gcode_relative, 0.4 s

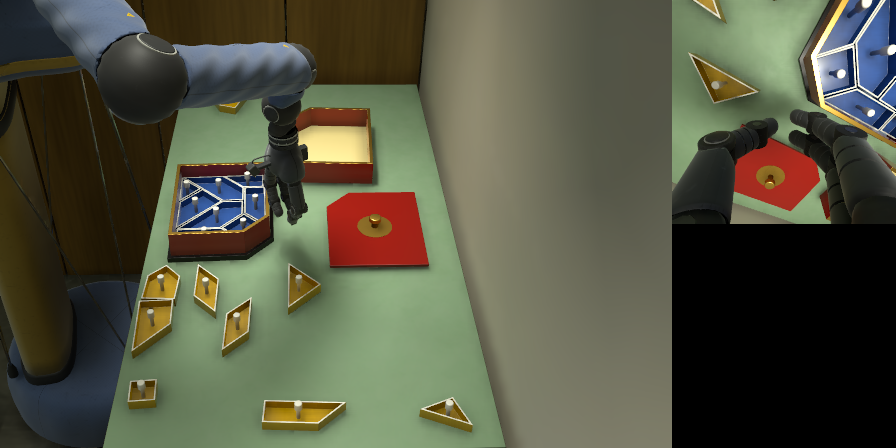R 514 -439 920, 4 3 -100, -28 96 2, 14, tips 0 -19 177, 15 17 178, -15 17 178. Base. Camera 291 -1763 1955, 19 76 -62, 97 -23 2

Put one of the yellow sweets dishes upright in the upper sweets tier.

G91 G1 X0.5 Y-37.5 Z-4.7 A-1.5 B0.2 C29.4 S14.5
